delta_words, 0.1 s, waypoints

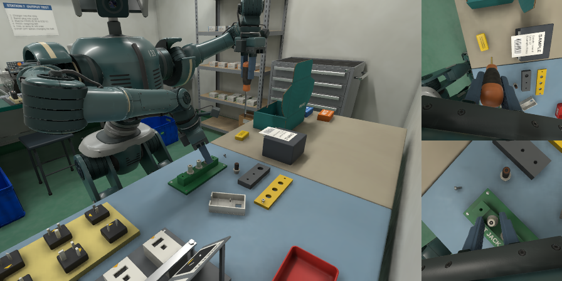R -16 362 631, 38 92 11, 29 0 -96, 28. L 128 143 827, -1 100 -1, 49 0 -87, 29. Base. Camera 413, 0 43 90, 100 1 0

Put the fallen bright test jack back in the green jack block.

R up 4 open 2 L right 0 tipaway 0 close 29 B499500500
